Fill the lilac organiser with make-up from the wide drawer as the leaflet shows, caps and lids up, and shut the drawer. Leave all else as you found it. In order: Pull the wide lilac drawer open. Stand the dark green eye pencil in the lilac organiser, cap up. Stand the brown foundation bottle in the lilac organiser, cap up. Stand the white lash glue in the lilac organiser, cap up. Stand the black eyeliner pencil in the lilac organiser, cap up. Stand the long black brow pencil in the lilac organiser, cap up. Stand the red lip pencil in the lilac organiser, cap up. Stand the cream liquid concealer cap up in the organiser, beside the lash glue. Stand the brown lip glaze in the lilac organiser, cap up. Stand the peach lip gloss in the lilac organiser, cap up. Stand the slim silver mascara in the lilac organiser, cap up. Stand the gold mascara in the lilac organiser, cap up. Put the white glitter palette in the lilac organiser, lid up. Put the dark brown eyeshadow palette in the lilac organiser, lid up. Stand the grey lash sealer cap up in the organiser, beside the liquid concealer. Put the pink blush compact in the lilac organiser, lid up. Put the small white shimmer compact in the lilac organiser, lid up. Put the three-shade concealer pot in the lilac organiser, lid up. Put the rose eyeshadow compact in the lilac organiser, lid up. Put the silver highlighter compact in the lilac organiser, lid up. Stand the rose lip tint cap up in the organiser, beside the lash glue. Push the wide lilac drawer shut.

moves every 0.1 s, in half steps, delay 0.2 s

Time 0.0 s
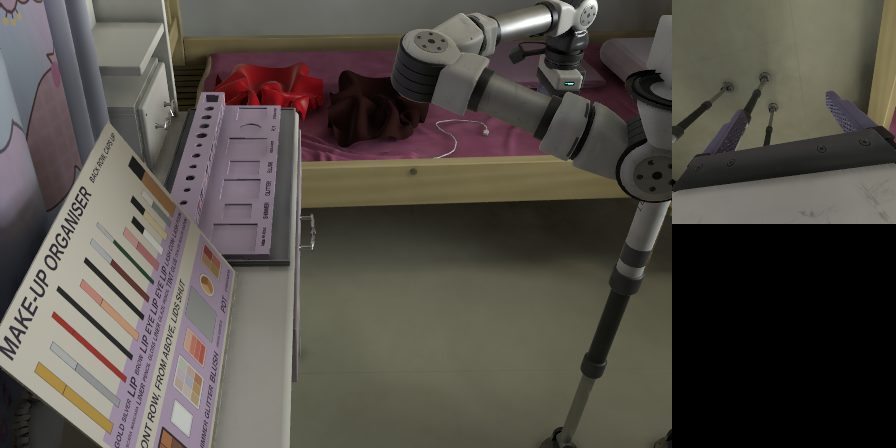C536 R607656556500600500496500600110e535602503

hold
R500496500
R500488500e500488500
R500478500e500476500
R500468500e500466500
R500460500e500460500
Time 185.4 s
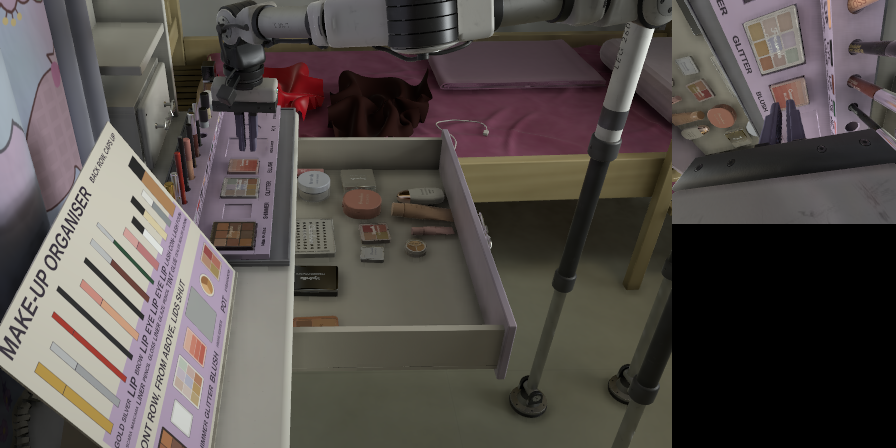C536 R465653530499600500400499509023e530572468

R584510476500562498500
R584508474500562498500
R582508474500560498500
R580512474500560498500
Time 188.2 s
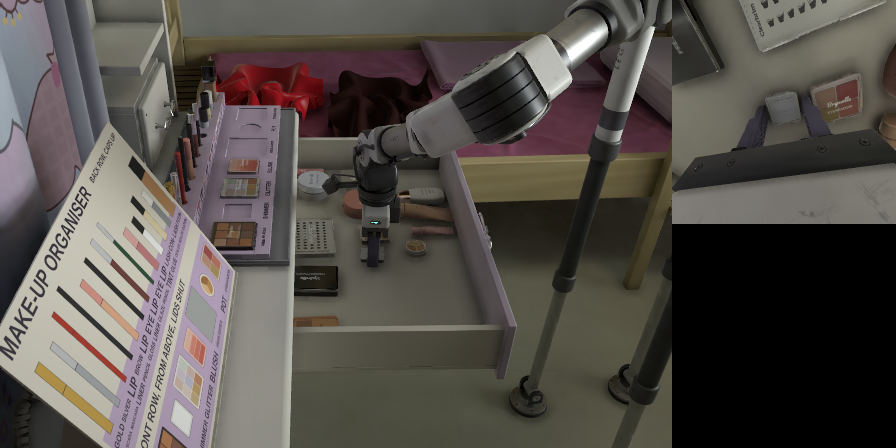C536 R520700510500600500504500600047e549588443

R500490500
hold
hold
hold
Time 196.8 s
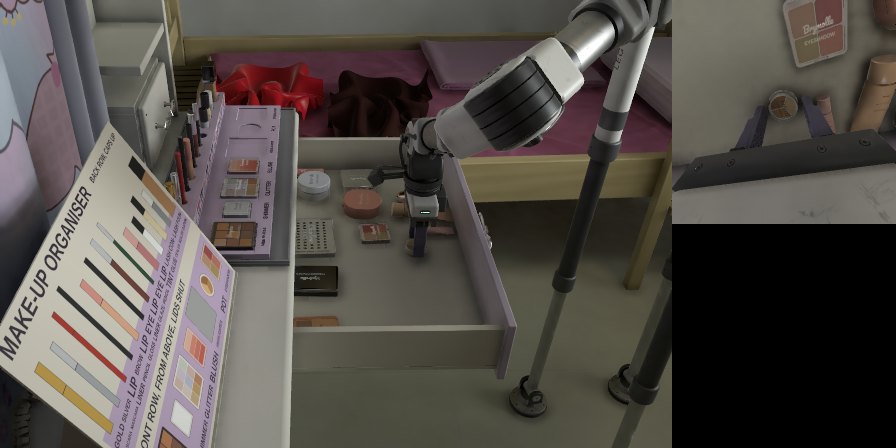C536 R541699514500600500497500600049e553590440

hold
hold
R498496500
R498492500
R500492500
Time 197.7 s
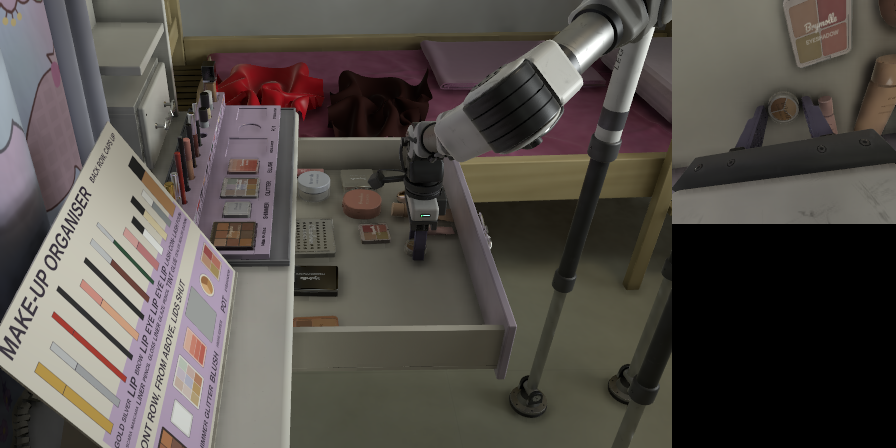C536 R541699514500600500497500600049e553589440

hold
hold
hold
R500500500500500500494
hold
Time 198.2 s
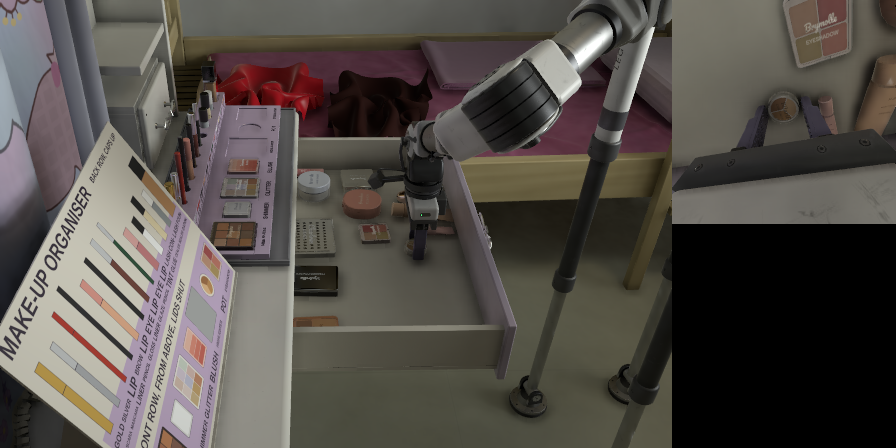C536 R541699514500600499498501600043e552590441

hold
hold
R500500500500500500494
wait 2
R500472500
R498442502
R492422516
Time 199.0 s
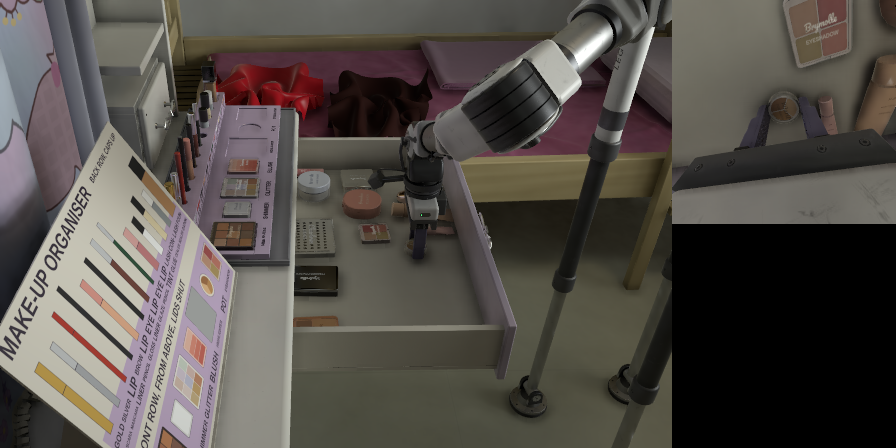C536 R541698514500600499498501600042e552588440

R484412536502500500500e486458508
R474406562
R464406582500498500500
R460406590500498498500
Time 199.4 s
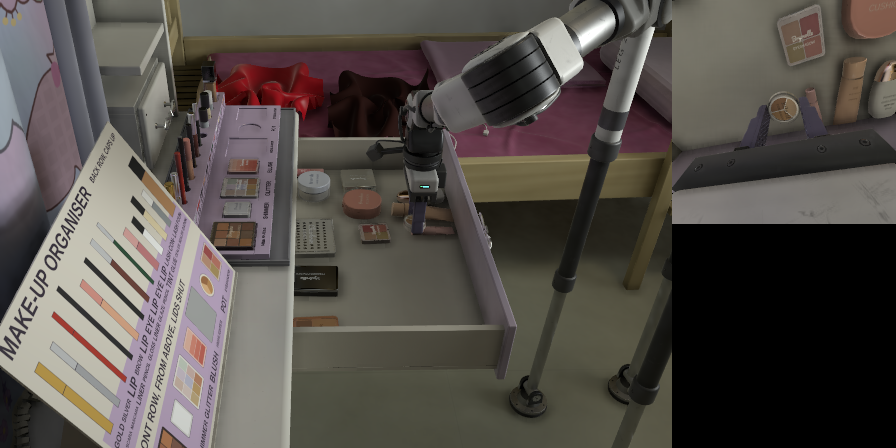C536 R538680519500600500498500600042e549578442

R454410588
R440426582
R424444576
R404468568
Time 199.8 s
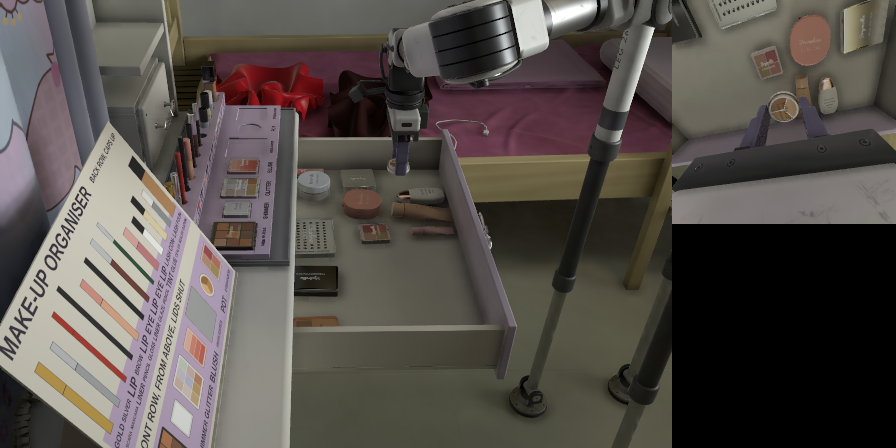C536 R529660538501600500497500600042e537570456

R388486562
R378496556
R374498554
R374500554
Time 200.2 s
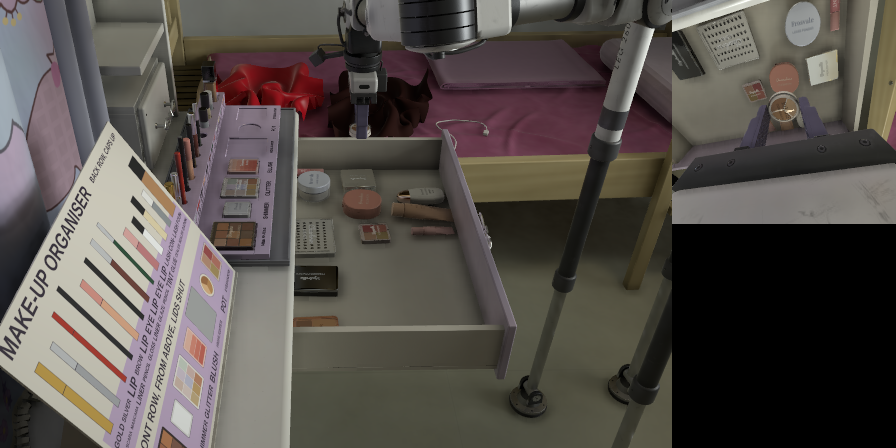C536 R504654554502600500497500600042e529571471

R376500554
R380502550
R390504542
R410512528
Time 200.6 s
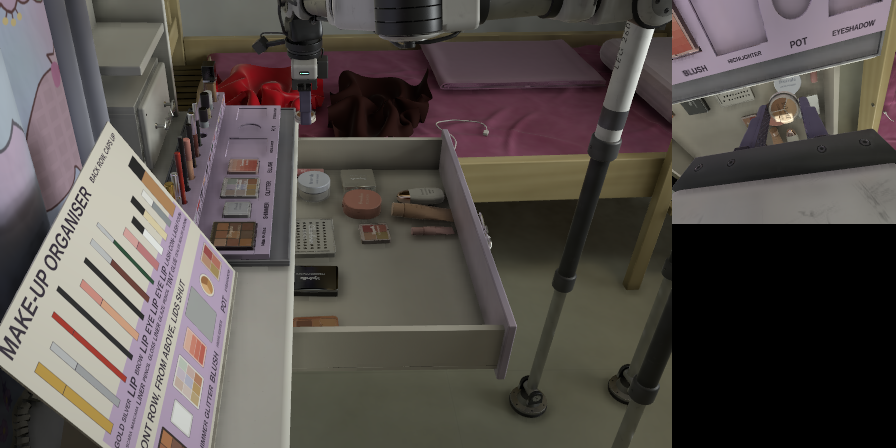C536 R477653566502600501497499600042e523575491

R432524514
R446532502
R454532496498498502500
R472520496
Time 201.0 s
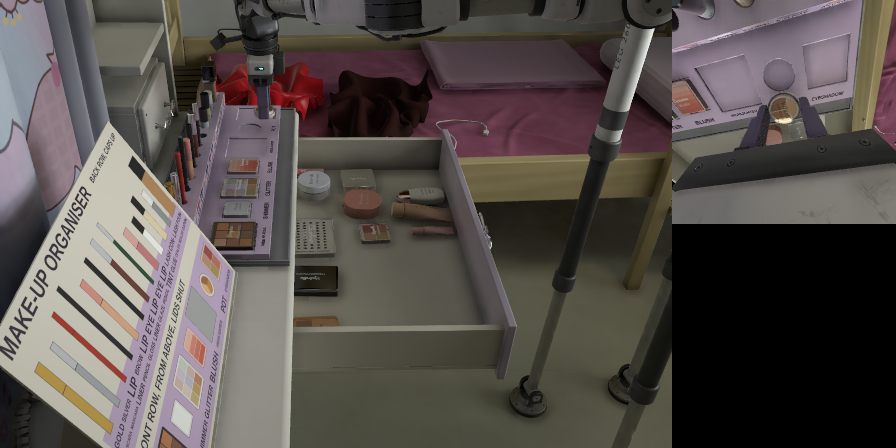C536 R461657571502600501497499600042e522580507

hold
R500502496
R500502496
hold
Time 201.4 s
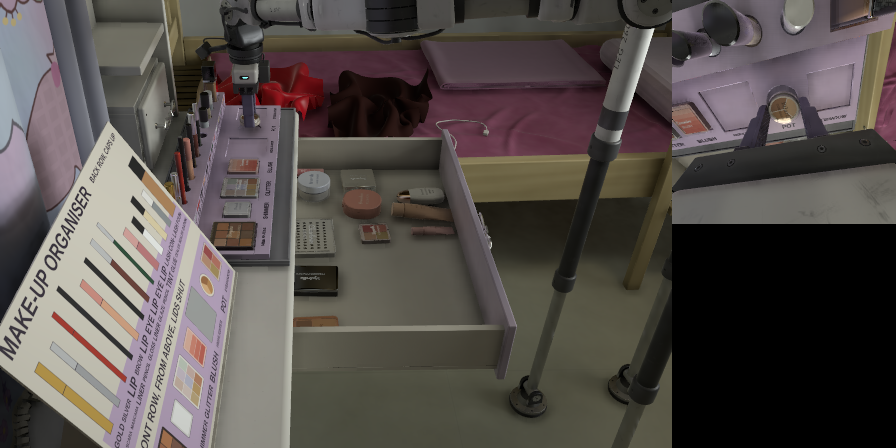C536 R458660571501600501496499600042e522582511

hold
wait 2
R500502498
hold
R500500500
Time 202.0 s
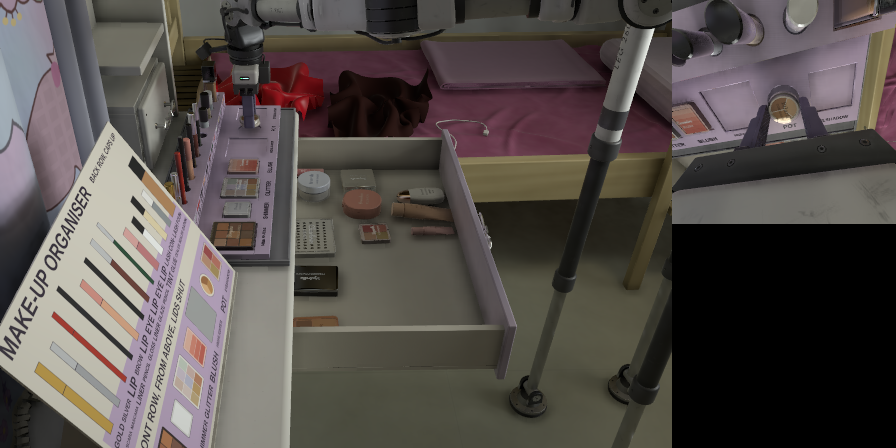C536 R458660570501600500496500600042e522582511

hold
R500504502500502500500
R500512502
R500518502502502500500
R500516502
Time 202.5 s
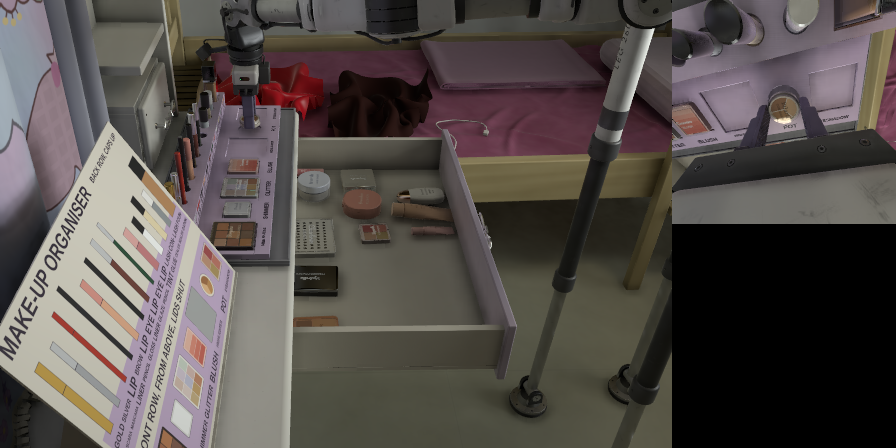C536 R458661571501600500497500600042e523583511

R500512502
R500506500
R500504500
hold
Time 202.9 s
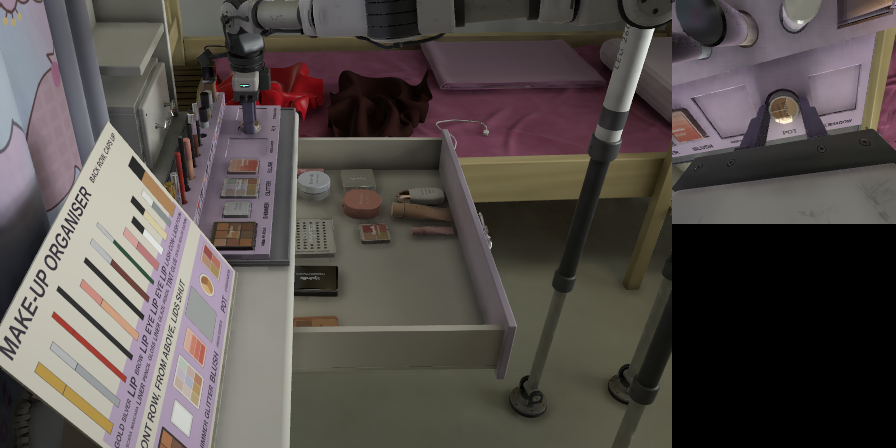C536 R458664571501600501497499600042e523584512

hold
R500504500500500500514
hold
hold
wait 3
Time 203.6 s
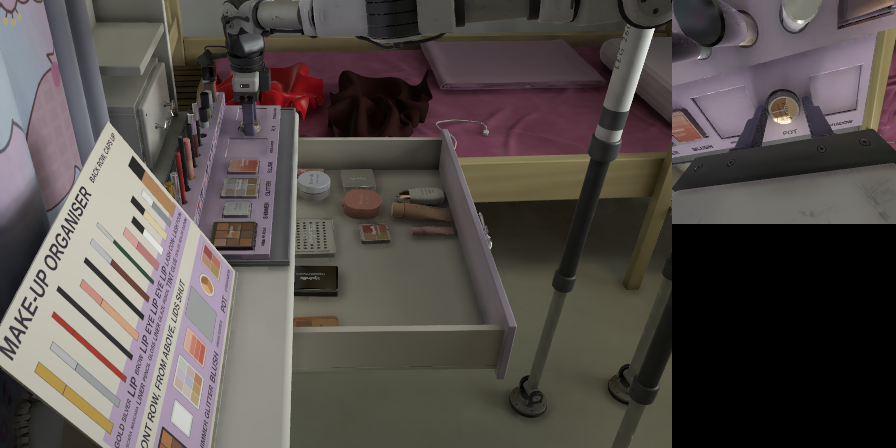C536 R458664571501600501497499600056e523584512

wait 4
R504486500
R510460498
R532452484
R566468462500498500500
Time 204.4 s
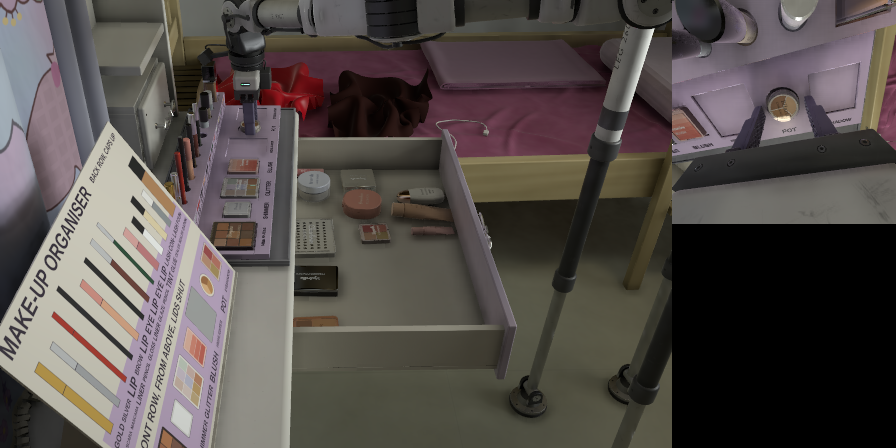C536 R460658570501600501498499600056e522582509

R596488442500496500500
R614498432500496500500
R620502426500496498500e530486376
R620510424500496498500
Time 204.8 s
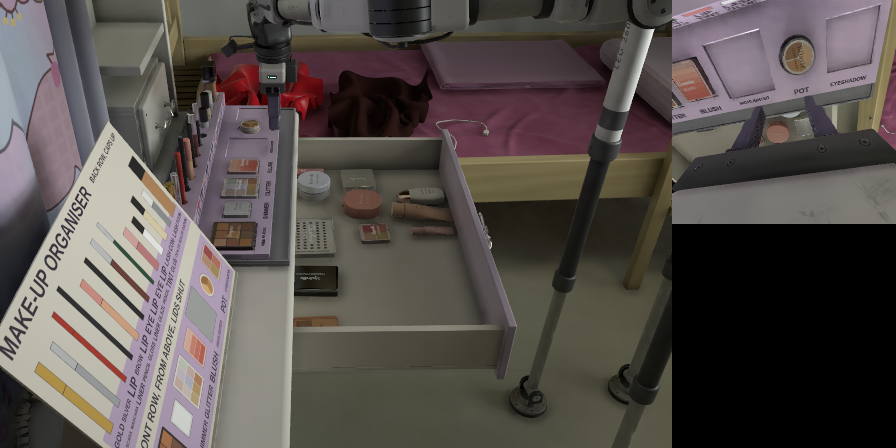C536 R481656557500600500495499600056e524575485

R614524424500496498500
R606542424500496498500
R596560424500496498500
R588578422500496498500
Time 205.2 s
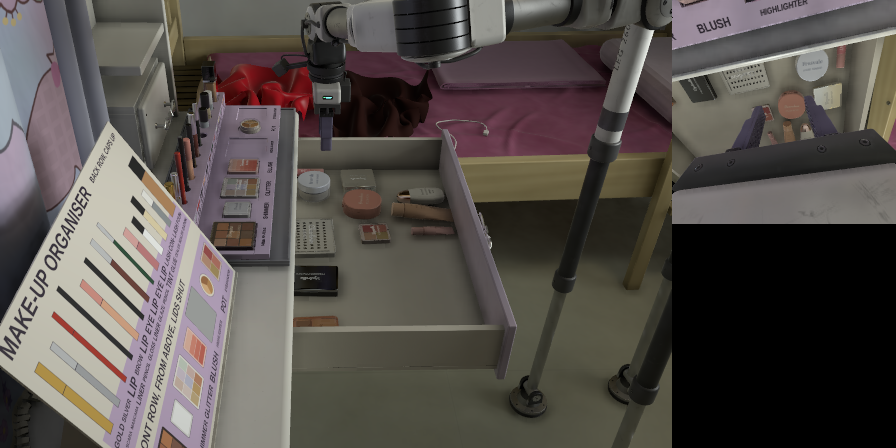C536 R502661543499600500493500600056e533574462

R576590430
R560592446500498498500
R542586466e522548482
R526574486498500500500e510546498
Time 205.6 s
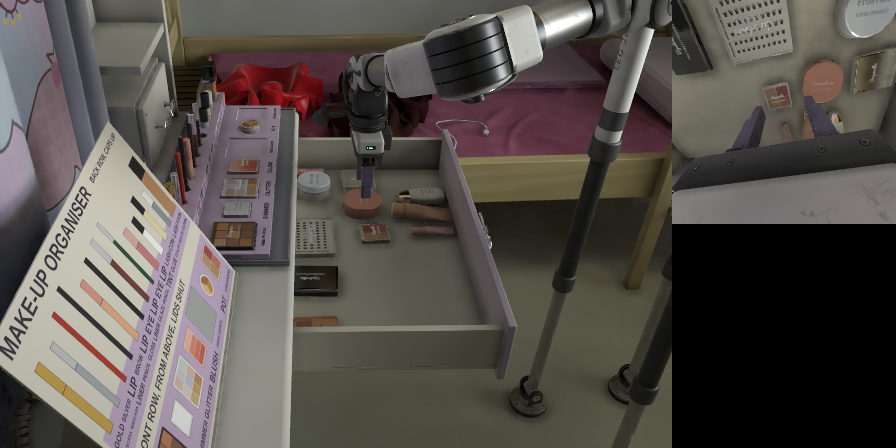C536 R518680528500600501490499600056e541581450

R512554496e502536508
R504526500
hold
hold
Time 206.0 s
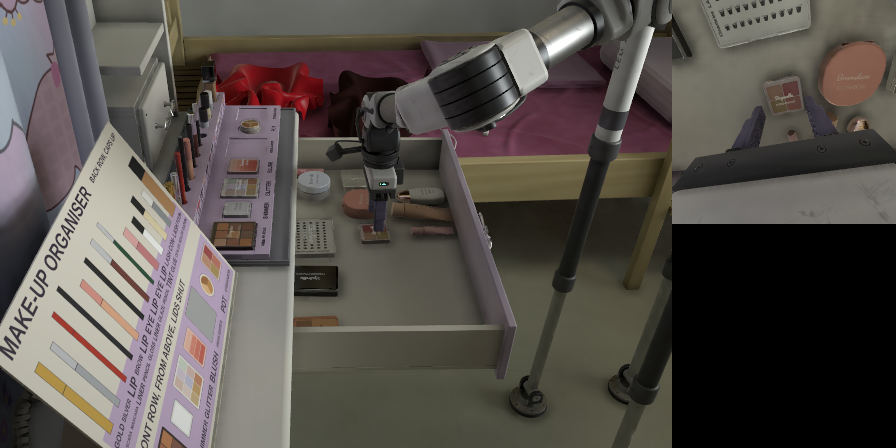C536 R522691526500600500490500600056e543589450

hold
hold
hold
R500498500
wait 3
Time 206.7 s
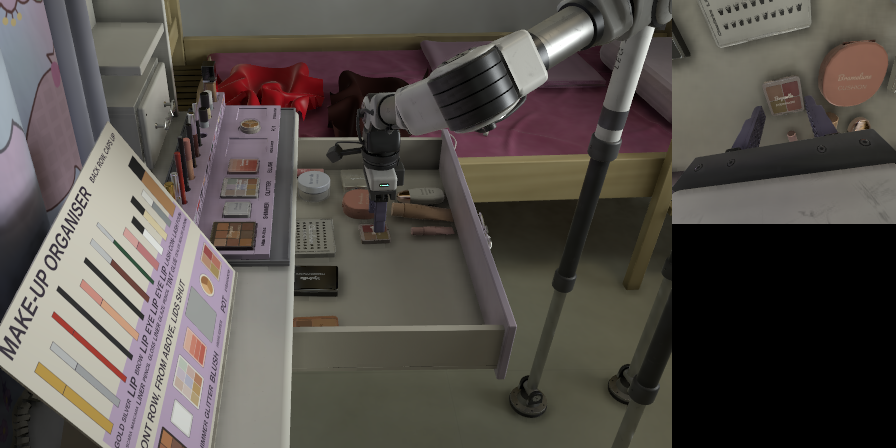C536 R522691526500600500490500600056e543588450

R498508500500500500507
R498516502
R498520502
R500520502
R500522502
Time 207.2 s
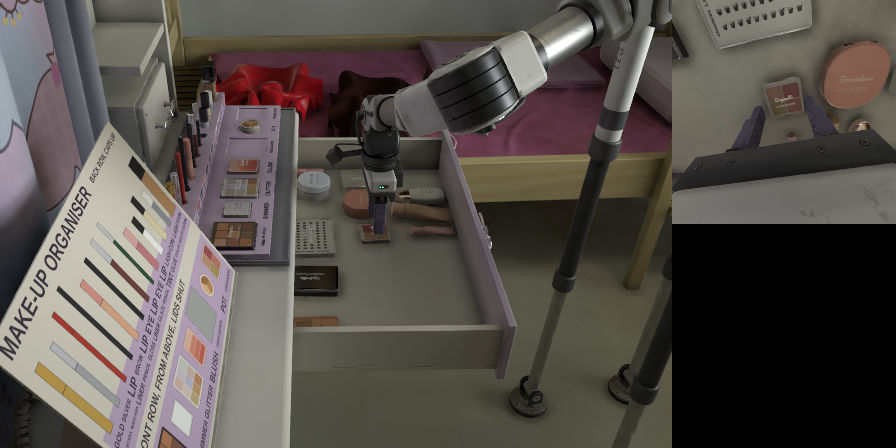C536 R521694526500600500490500599063e543590451

R500524500
R500524498
R500522500
R500514500
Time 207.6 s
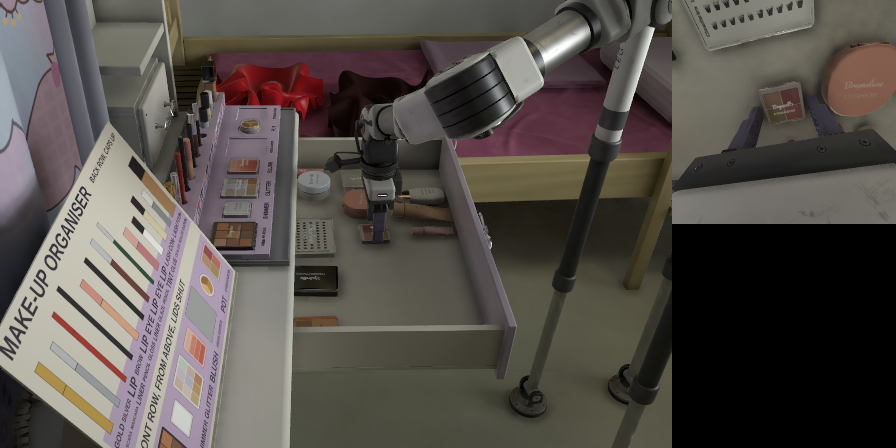C536 R521698527500600500490500599063e542593453

R500506500500502500500
hold
hold
R502498500
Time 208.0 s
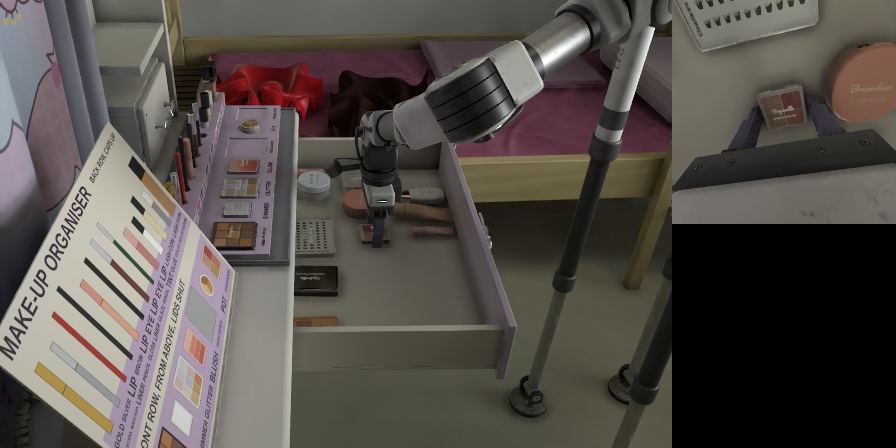C536 R521700527500600501491500600063e542594453

R502492500
R500492500
hold
hold
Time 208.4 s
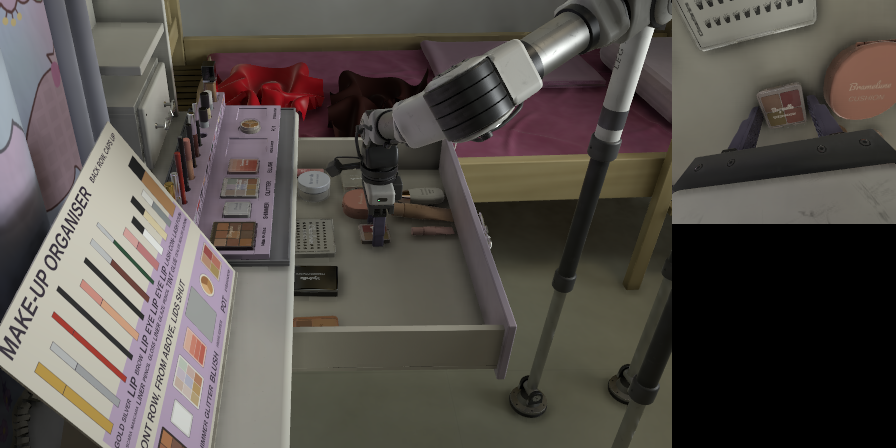C536 R522699527500600500491500600063e542593453

hold
R500500500500500500494
hold
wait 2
R500500500500500500494
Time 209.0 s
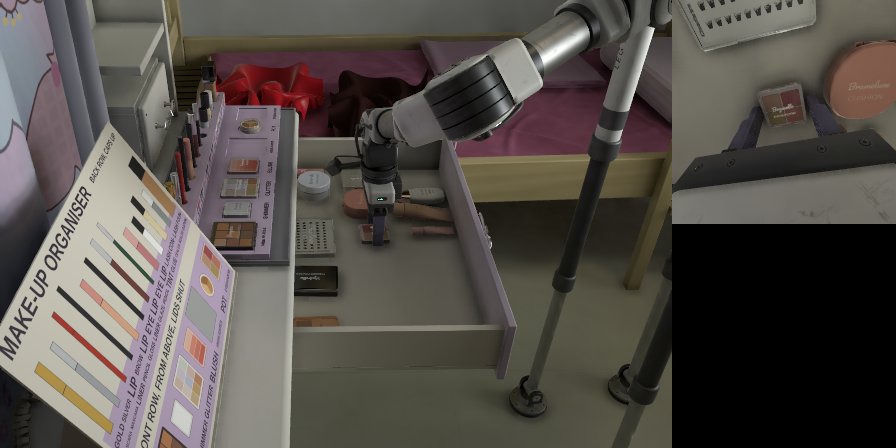C536 R522699527500600500491500600057e542593453

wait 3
R500500500500500500494
hold
hold
R498472500
R498442502
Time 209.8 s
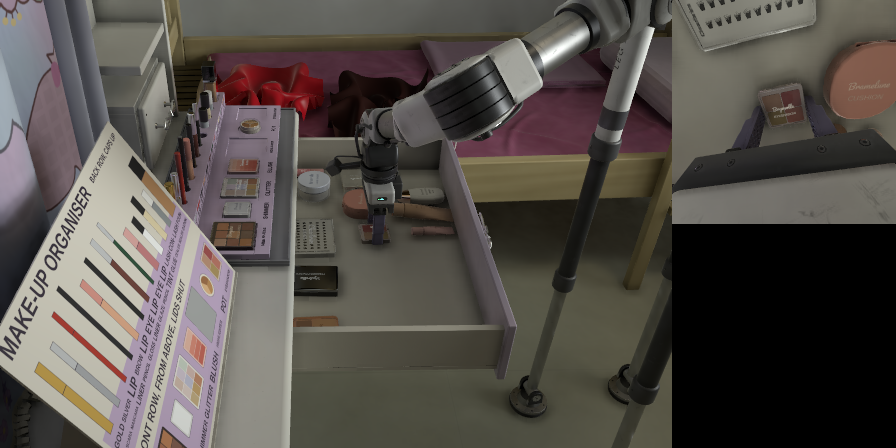C536 R522698527500600500491500600056e542593453

R492422516e494460494
R484414538
R474408566500502500500
R466408586
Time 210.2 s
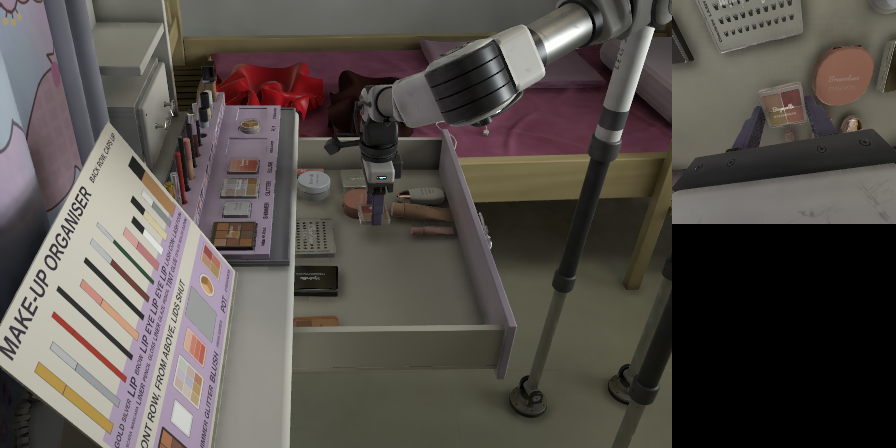C536 R519681532500600500491500600056e540585452

R462410594500502498500
R458412594502504498500
R444426592502504500500
R430446588
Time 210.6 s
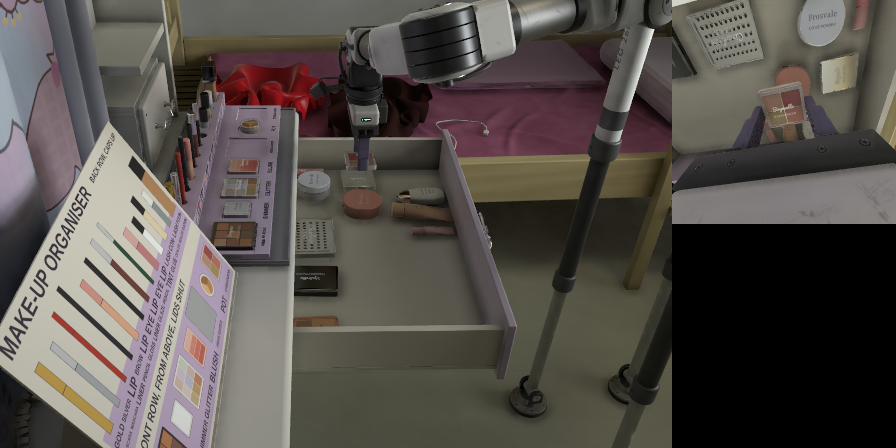C536 R512663550501600500493500600056e531576466

R412468584500502500500
R398484582
R390494580500502502500
R388498576500504502500
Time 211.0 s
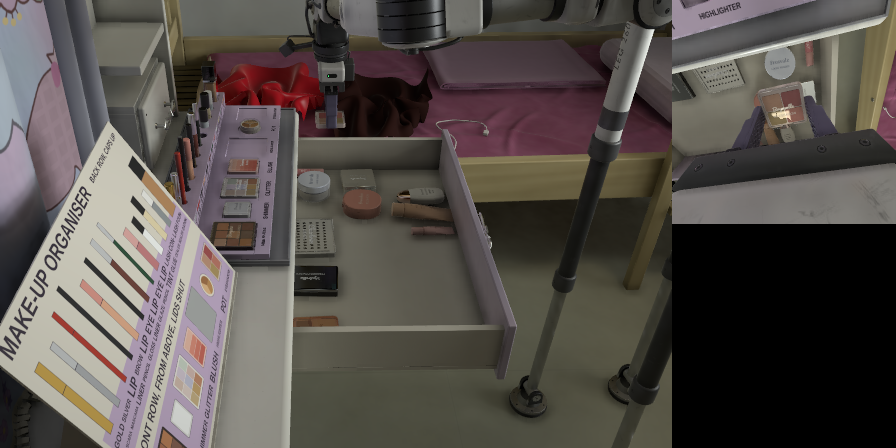C536 R494655569502600501495500600056e524575486

R394500570
R402502562
R416510544
R434522522
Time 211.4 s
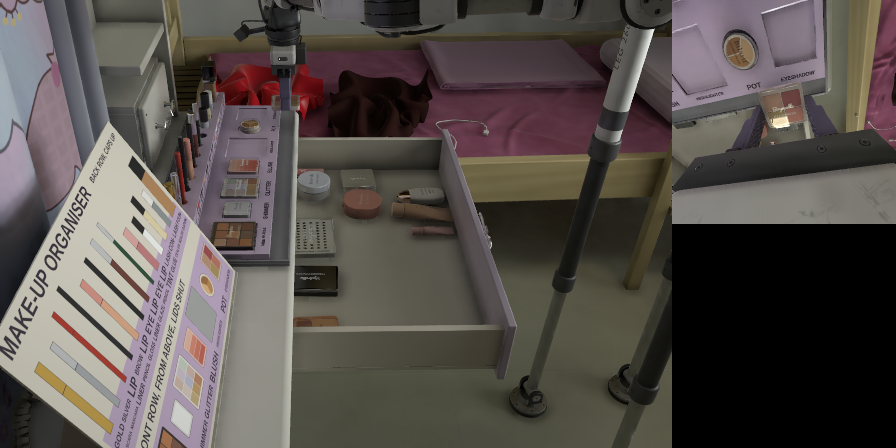C536 R469654586502600501497499600056e522579513

R444530506
R452532498
R472522496
R490510496
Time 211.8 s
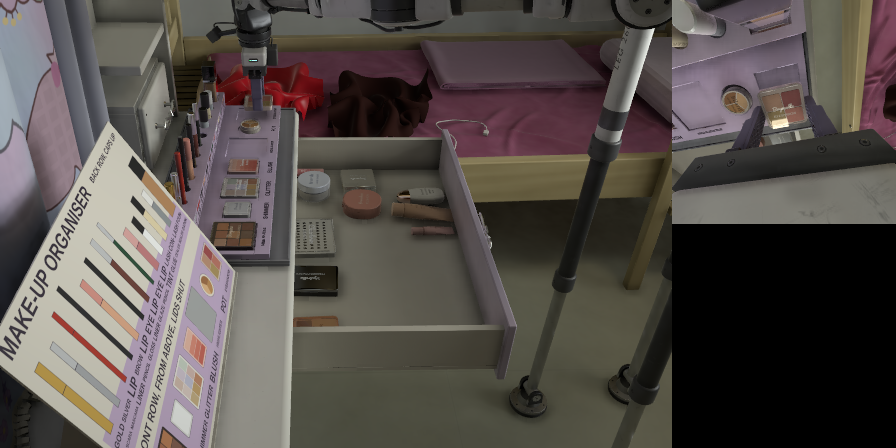C536 R458660588502600502497498600056e526584531

hold
hold
R498500498
R498500498500502500500
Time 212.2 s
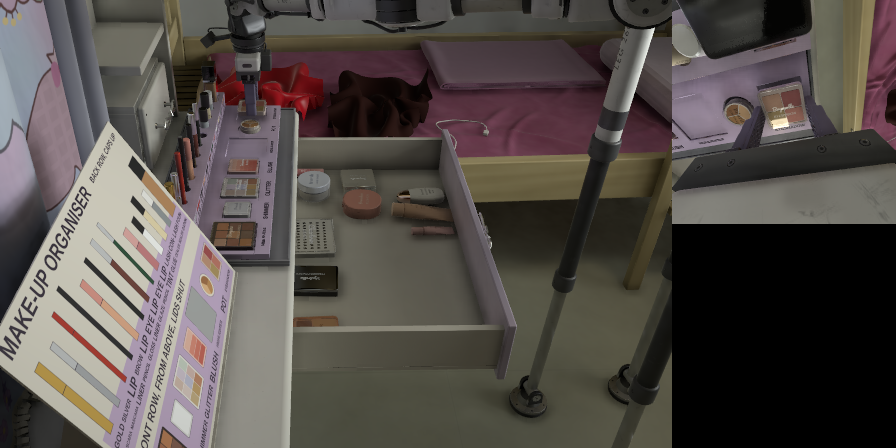C536 R457661588501600501497499600056e527585533

R500502500
R500510502
R498516502
R500516500
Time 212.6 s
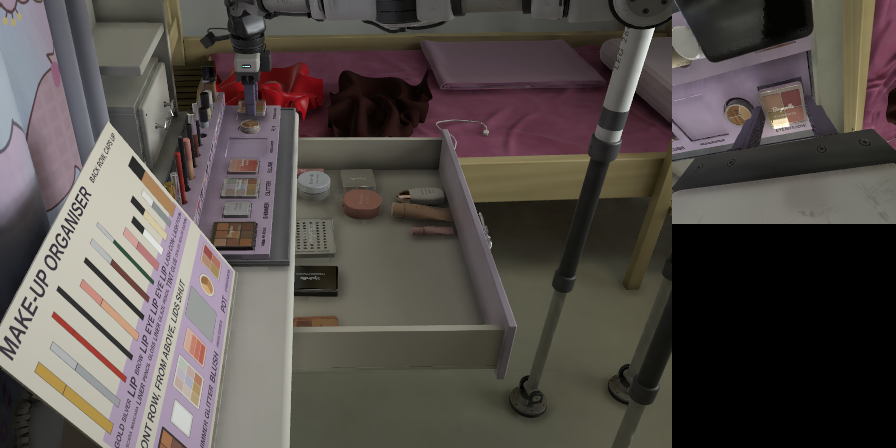C536 R457662588501600501498499600056e527586534

R500512500
hold
hold
R500504500500500500510
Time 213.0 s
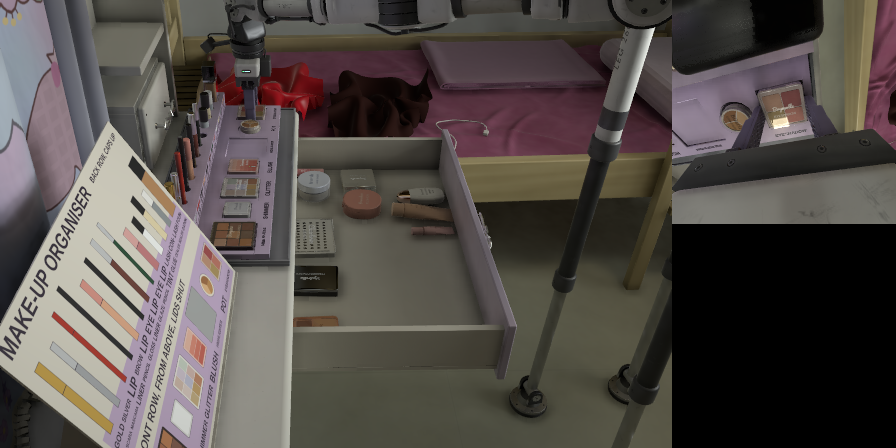C536 R457664588501600501497499600056e528587536

hold
hold
hold
hold
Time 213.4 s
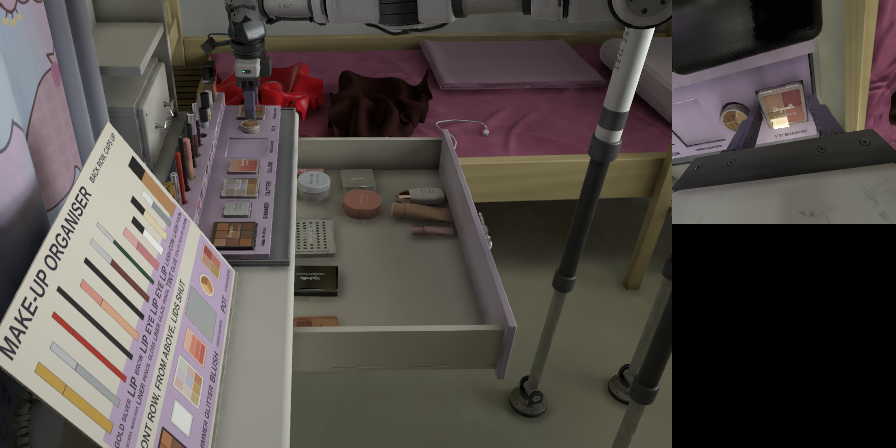C536 R457664588501600501498499600066e528587536

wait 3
R502498500
R506480500
R512458500500496500500
R530456496500482500500
R552472492500466500500
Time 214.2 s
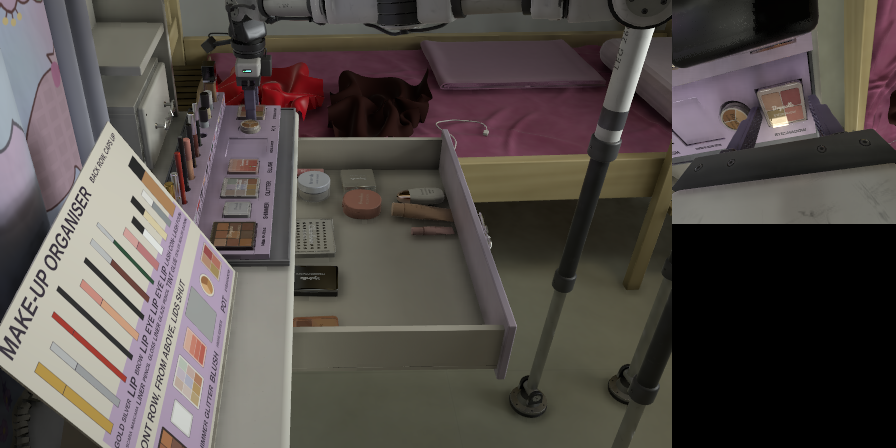C536 R458660588501600501496499600066e526584531

R570488488500452500500
R580498486500444500500
R584500484502440500500
R584500484502438498500
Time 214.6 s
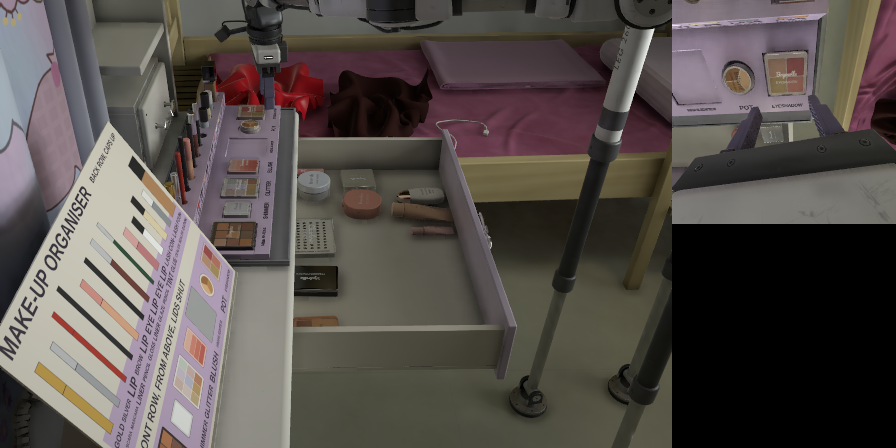C536 R470656586500600501469499595066e522579512

R582502484500438498500
R582504486500440498500e502498454
R580514486500440498500e504506458
R580524484500440498500
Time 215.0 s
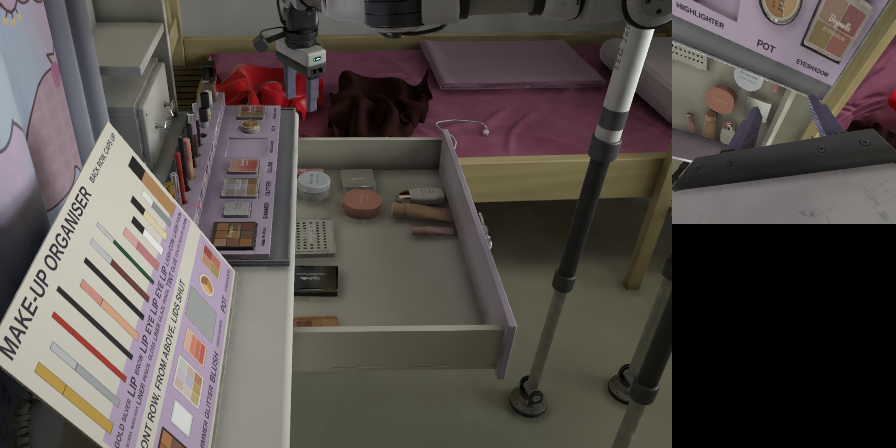C536 R488656582499600501431499572066e522577499

R576540484500440500500
R572556482500440500500
R568568482500440498500
R564576482500442498500
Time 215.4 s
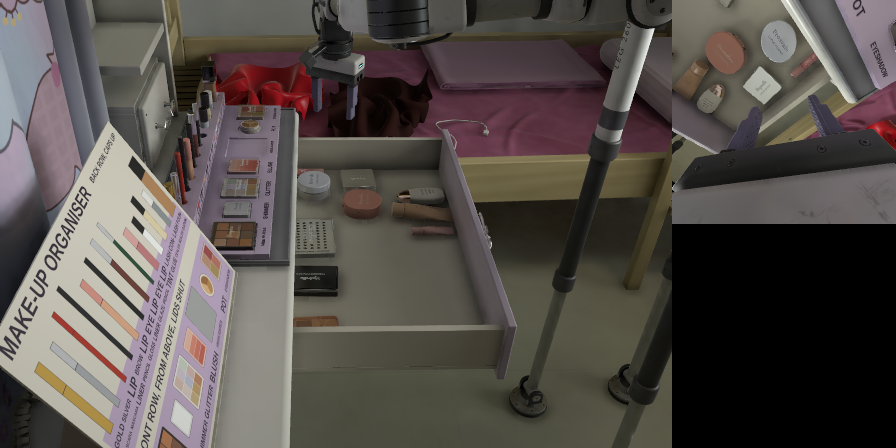C536 R505663578499600501406499534066e523580493

R546580488500454500500
R522580490500470500500
R502572494500486500500
R492558498
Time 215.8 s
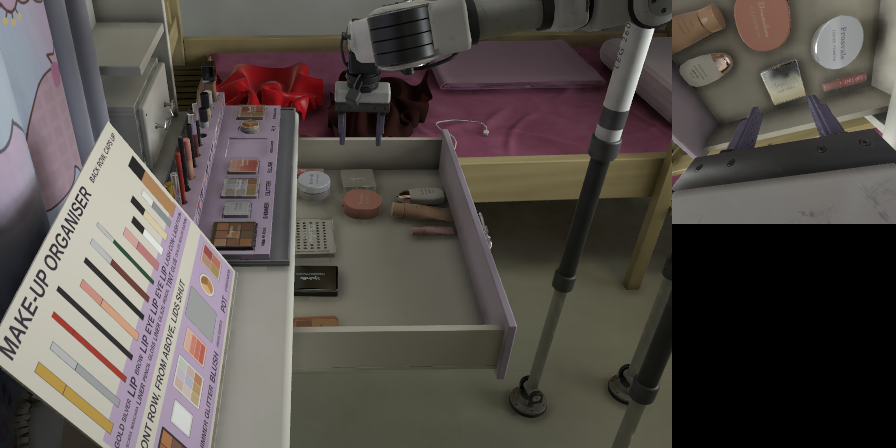C536 R517682575500600500400500495066e525590491

R494534500
R498512500500500500500
hold
hold
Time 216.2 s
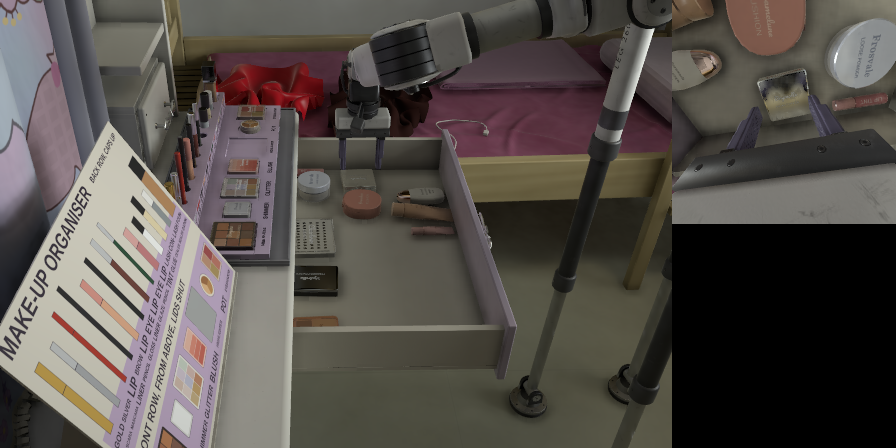C536 R515690575500600500400500493066e526595493

R498508502500500500513
R496516502
R496520502
R496522500
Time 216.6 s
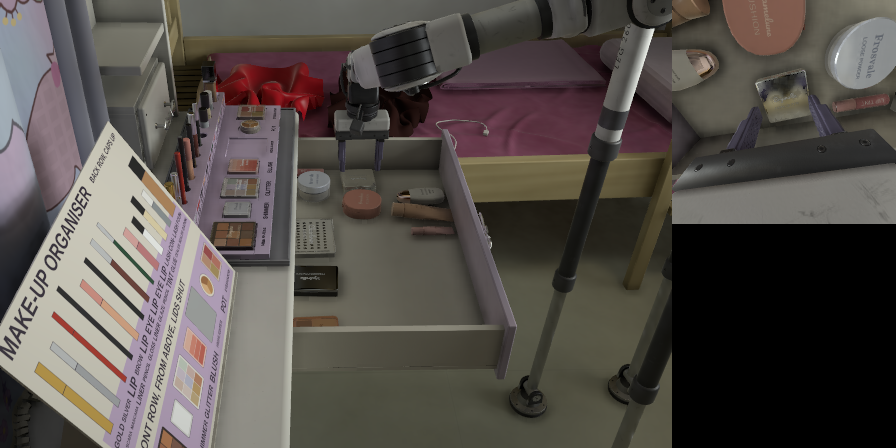C536 R515692575500600500400500493068e526596494

R498524500
R500526500
R500526500
R500524500
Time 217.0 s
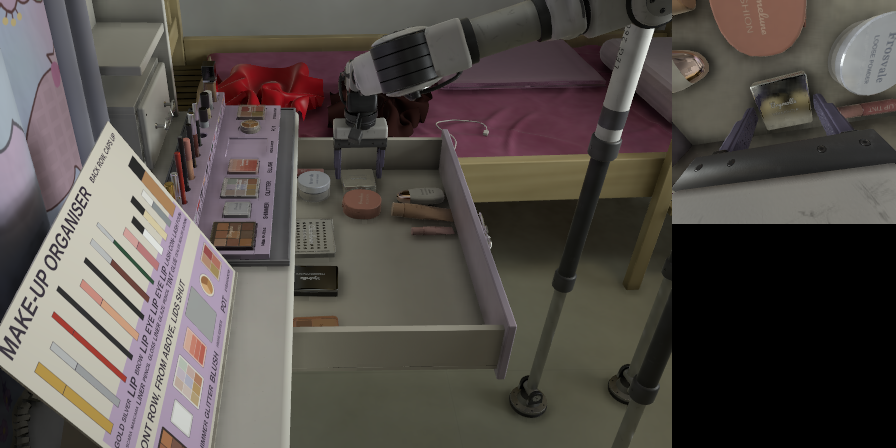C536 R515697575500600500400500493079e527598495

R500514500
hold
hold
R500496500
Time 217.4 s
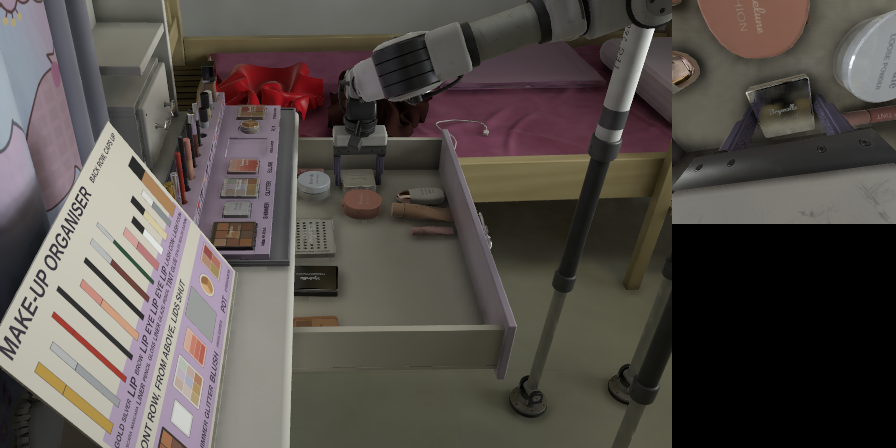C536 R514700575500600500400500493079e527600496

R500490500
hold
R500496500
hold
hold
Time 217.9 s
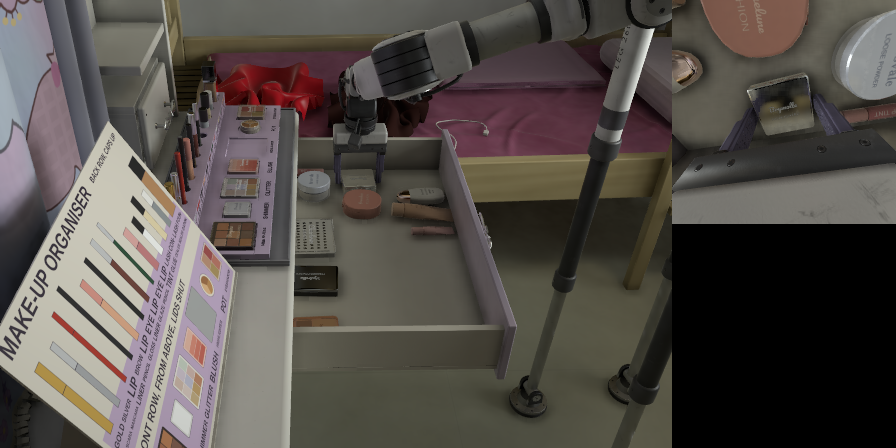C536 R515698575500600500400500493079e527599495

R500500500500500500494
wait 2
R500500500500500500494
R500500500500500500494
hold
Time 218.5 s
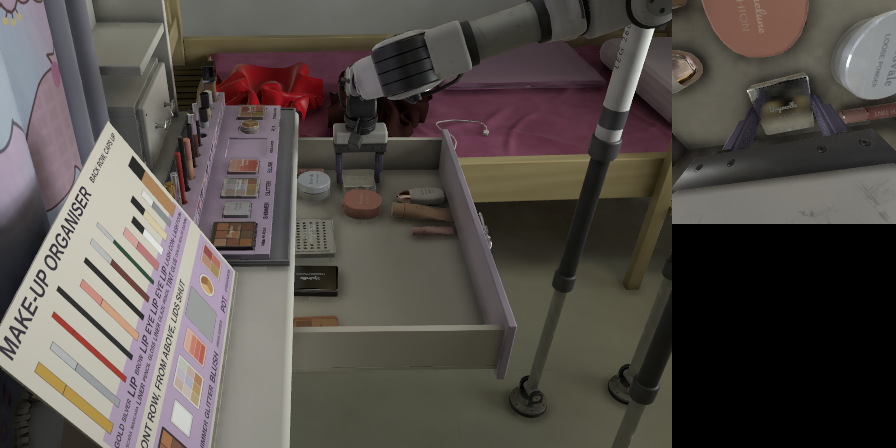C536 R514698575500600500400500493072e527599495

R500500500500500500494
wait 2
R500474500
R500446498
R496430496500508500500
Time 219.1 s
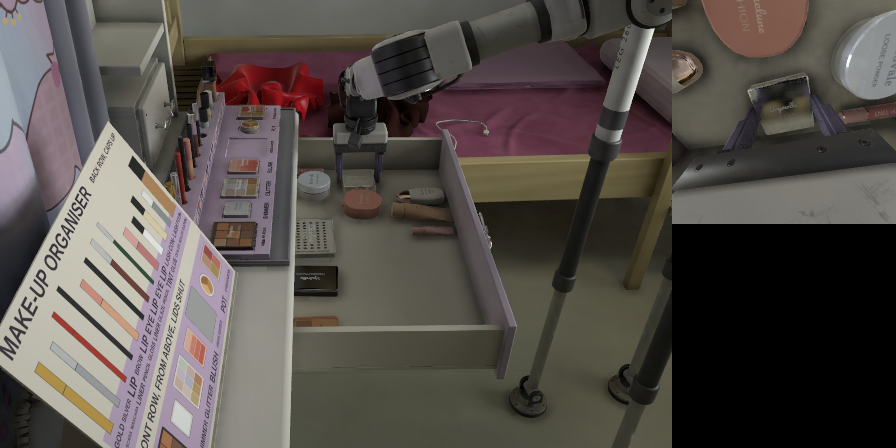C536 R515696575500600500400500493072e527598495

R490426492500520500500
R484426484500536498500e494454474
R478428478500550498500e496454470
R474430474500556500500e498452470
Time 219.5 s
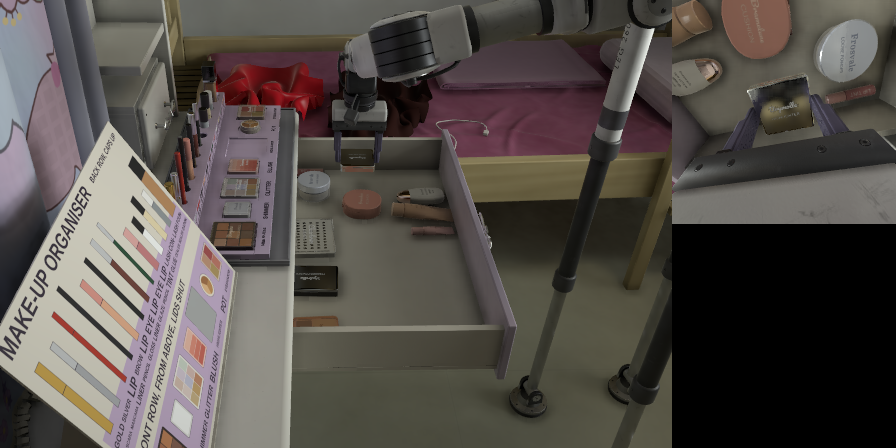C536 R513681573500600501400500508072e525588490

R474430474500558500500
R472432474500558500500
R470436474500558500500
R458446474500558500500
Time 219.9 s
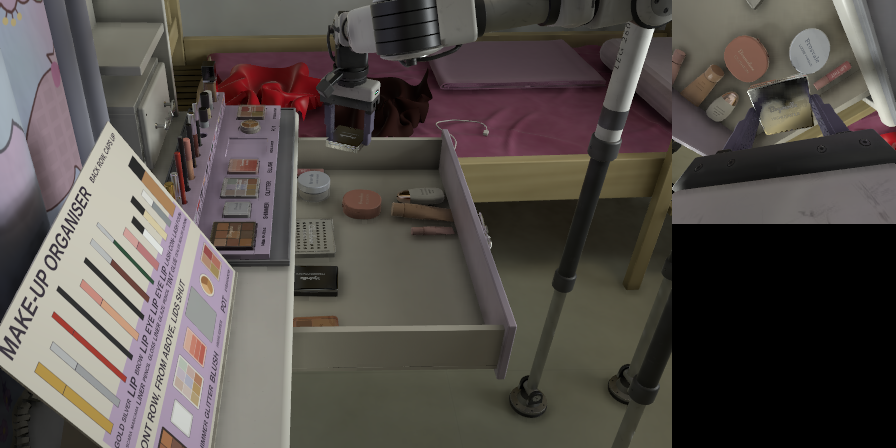C536 R507665567500600501413499549072e525578483

R444456472500558500500
R426472468500558500500
R412484466500560500500
R404494466500560500500
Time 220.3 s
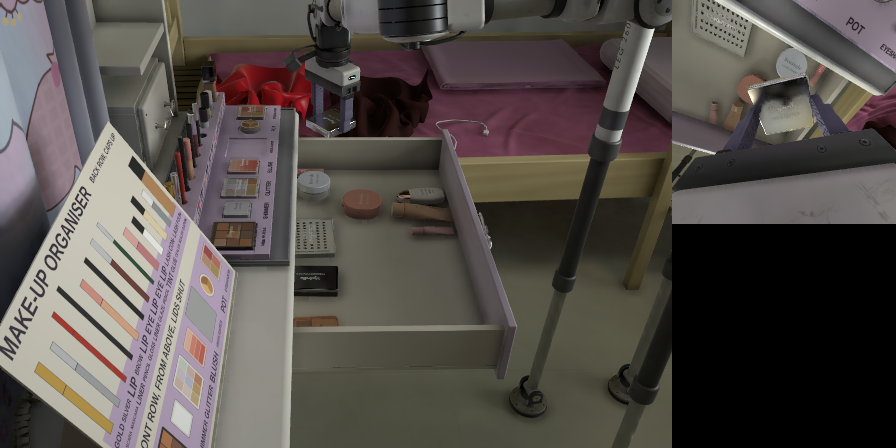C536 R493655560500600501447499585072e526572479

R400498466500558500500
R404500468500552500500
R414502474500546502500
R430512482498532502500
